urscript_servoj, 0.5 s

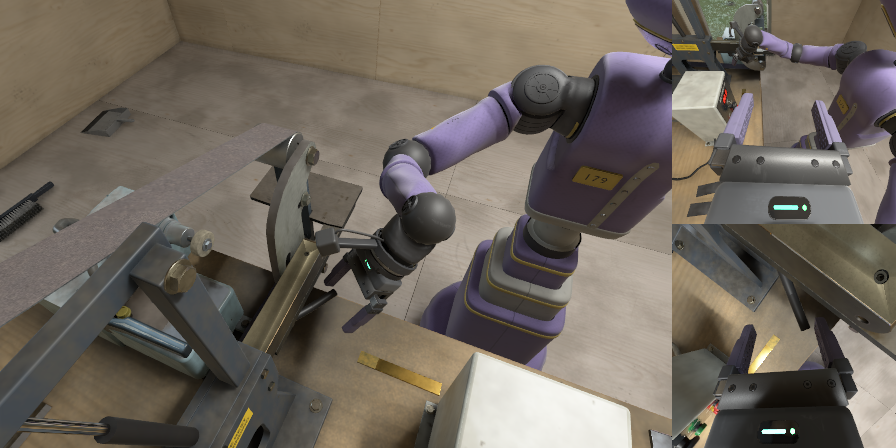R joints 64 49 -35 92 -151 102 61, 472 -346 156, 44 -47 -77, -73 -68 0, 68. L joints 77 45 -21 86 -41 90 -41, 348 122 369, -16 -98 -15, -99 16 -4, 68. Torso joints 310. Camera 705 -243 649, -57 -26 -78, -39 92 -3
servoj([1.1200, 0.8613, -0.6174, 1.6144, -2.6374, 1.7781, 1.0589]) # right
rq_move(1) # right
servoj([1.3373, 0.7767, -0.3644, 1.5073, -0.7185, 1.5759, -0.7075]) # left
rq_move(0) # left
set_torso([0.310])

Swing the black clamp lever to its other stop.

servoj([1.2550, 0.7941, -0.8542, 1.4139, -2.6109, 1.6259, 1.1276]) # right
servoj([1.3348, 0.7756, -0.3653, 1.5035, -0.7197, 1.5776, -0.7116]) # left
